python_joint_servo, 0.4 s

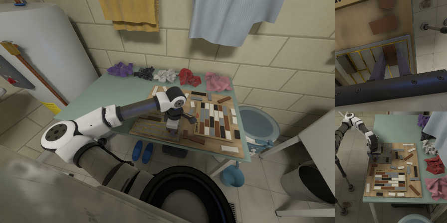R joints -86 90 85 138 86 94 33, 548 93 817, 0 0 -100, -100 -8 0, 26. Torso joints 532. Base. Camera 244 24 1321, 62 20 -76, 31 -95 0
arm.servo_j([-1.495, 1.562, 1.476, 2.406, 1.502, 1.643, 0.575])
arm.gripper.move(0.026)
torso.move(0.532)
base.move(0.000, 0.000, 0.000)

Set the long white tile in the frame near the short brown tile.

arm.servo_j([-1.494, 1.572, 1.454, 2.404, 1.479, 1.650, 0.574])
arm.gripper.move(0.032)
